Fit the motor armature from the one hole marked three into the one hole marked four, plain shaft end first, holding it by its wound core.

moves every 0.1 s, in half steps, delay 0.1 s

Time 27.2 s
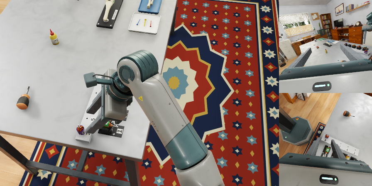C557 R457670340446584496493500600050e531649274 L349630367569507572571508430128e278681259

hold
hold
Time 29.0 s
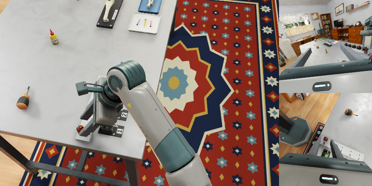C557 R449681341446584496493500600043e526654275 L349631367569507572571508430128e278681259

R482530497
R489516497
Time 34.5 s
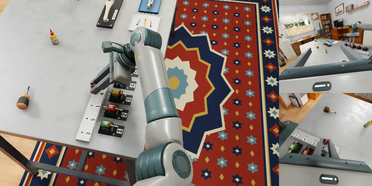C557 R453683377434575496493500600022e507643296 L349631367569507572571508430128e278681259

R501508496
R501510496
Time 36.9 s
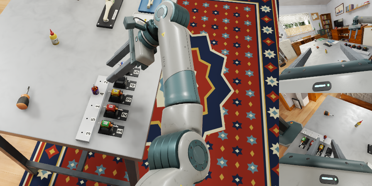C557 R470663379434575496493500600050e514629298 L349630367569507572571508430128e278681259

hold
hold
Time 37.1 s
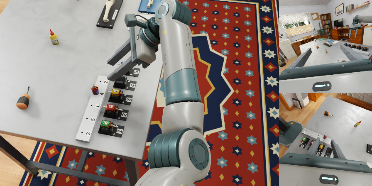C557 R470662379434575496493500600050e514629298 L349631367569507572571508430128e278681259

hold
hold
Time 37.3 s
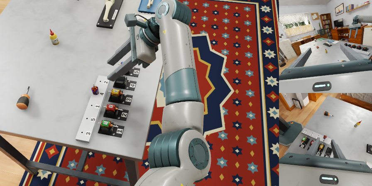C557 R470662379434575496493500600050e514629298 L349631367569507572571508430128e278681259

hold
hold
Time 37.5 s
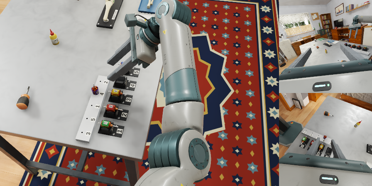C557 R470662379434575496493500600050e514629298 L349631367569507572571508430128e278681259

hold
hold
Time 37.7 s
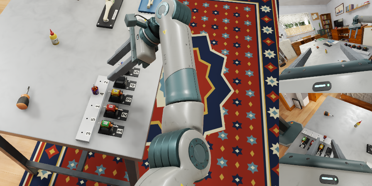C557 R470662379434575496493500600050e514629298 L349631367569507572571508430128e278681259

hold
hold
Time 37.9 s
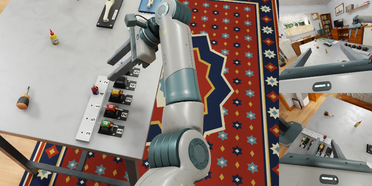C557 R470662379434575496493500600050e514629298 L349631367569507572571508430128e278681259

done
